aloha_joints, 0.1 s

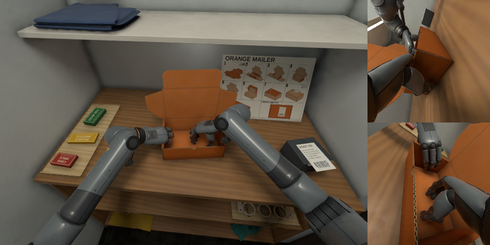R joints 27 30 -31 99 57 -69 -23, 567 -78 19, -2 2 -100, 46 89 1, 45, tips 18 16 123, 26 77 125, 6 77 124, -15 78 121. L joints 9 24 -21 109 52 -55 -67, 574 84 27, 54 -14 -83, -9 97 -22, 8, tips 15 -35 122, 25 -58 123, 6 -61 124, -14 -64 121. Torso joints 640. Base. Head 0 46. Camera 125 0 597, 70 0 -71, 0 -100 0
[0.164, 0.413, -0.365, 1.899, 0.916, -0.954, -1.164, 0.08, 0.015, -0.035, 0.122, 0.025, -0.058, 0.123, 0.006, -0.061, 0.124, -0.014, -0.064, 0.121, 0.469, 0.531, -0.545, 1.719, 0.987, -1.208, -0.394, 0.47, 0.018, 0.016, 0.123, 0.026, 0.077, 0.125, 0.006, 0.077, 0.124, -0.015, 0.078, 0.121, 0.640, 0.000, 0.000, 0.000, -0.001, 0.799]

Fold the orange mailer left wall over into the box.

[0.168, 0.413, -0.366, 1.893, 0.918, -0.951, -1.165, 0.00, 0.017, -0.040, 0.121, 0.025, -0.058, 0.123, 0.006, -0.060, 0.124, -0.014, -0.064, 0.121, 0.464, 0.529, -0.548, 1.707, 0.990, -1.205, -0.398, 0.46, 0.019, 0.016, 0.123, 0.026, 0.077, 0.125, 0.006, 0.076, 0.125, -0.015, 0.077, 0.121, 0.639, 0.000, 0.000, 0.000, -0.001, 0.799]
